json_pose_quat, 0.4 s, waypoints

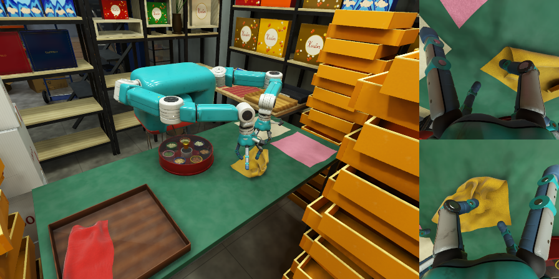R 563 69 72, 16 12 -98, -73 -65 -20, 51, tips 0 -32 123, 95 0 109, 0 32 123, -94 0 111. L 463 249 48, -1 0 -100, 99 14 -1, 50, tips 0 32 123, 93 0 111, 0 -32 123, -95 0 110. Base. Camera 1097 -560 648, -68 52 -52, 59 81 4
{"right": {"position": [0.563, 0.069, 0.072], "rotation": [0.090, -0.906, 0.410, -0.050], "gripper": 0.051, "thumb": [0.000, -0.032, 0.123], "index": [0.095, 0.000, 0.109], "middle": [0.000, 0.032, 0.123], "ring": [-0.094, 0.000, 0.111]}, "left": {"position": [0.463, 0.249, 0.048], "rotation": [0.004, -0.655, -0.756, 0.002], "gripper": 0.050, "thumb": [0.000, 0.032, 0.123], "index": [0.093, 0.000, 0.111], "middle": [0.000, -0.032, 0.123], "ring": [-0.095, 0.000, 0.110]}, "base": [0.000, 0.000, 0.000]}

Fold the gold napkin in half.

{"right": {"position": [0.539, 0.047, 0.058], "rotation": [0.016, -0.795, 0.607, -0.011], "thumb": [0.000, -0.033, 0.123], "index": [0.097, 0.000, 0.109], "ring": [-0.096, 0.000, 0.108]}, "left": {"position": [0.469, 0.239, 0.045], "rotation": [0.005, -0.634, -0.773, 0.001], "gripper": 0.051, "index": [0.096, 0.000, 0.108], "middle": [0.000, -0.032, 0.124], "ring": [-0.097, 0.000, 0.108]}}
